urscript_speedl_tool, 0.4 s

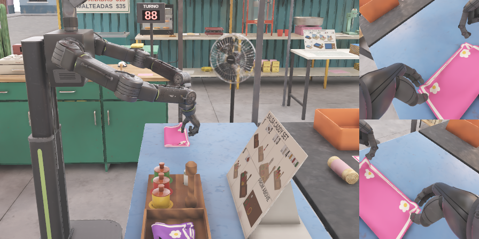R 32 606 1700, -45 87 18, 88 41 23, 24, tips 12 21 104, 20 57 105, 5 57 105, -8 34 56, -18 33 50. L 22 605 1917, -44 88 -18, -89 -41 17, 23, tips 12 -22 105, 20 -57 106, 5 -57 105, -8 -34 55, -18 -33 49. Base. Camera 670, 0 31 95, 100 0 0

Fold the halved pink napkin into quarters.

speedl(in_tool([0.023, -0.026, -0.014, -0.32, -0.06, 0.29]), a=5) # right
rq_move(131) # right
set_thumb([0.000, -0.013, 0.000]) # right
set_index([-0.001, 0.015, 0.000]) # right
set_middle([0.000, 0.012, 0.000]) # right
set_ring([0.000, 0.000, 0.000]) # right
set_little([0.000, 0.000, 0.000]) # right
speedl(in_tool([0.011, 0.036, -0.036, -0.02, -0.26, 0.45]), a=5) # left
rq_move(127) # left
set_thumb([0.000, 0.020, 0.000]) # left
set_index([0.000, -0.021, 0.000]) # left
set_middle([0.000, -0.018, 0.000]) # left
set_ring([0.000, 0.000, 0.000]) # left
set_little([0.002, 0.000, 0.003]) # left
set_base([0.000, 0.000, 0.000])
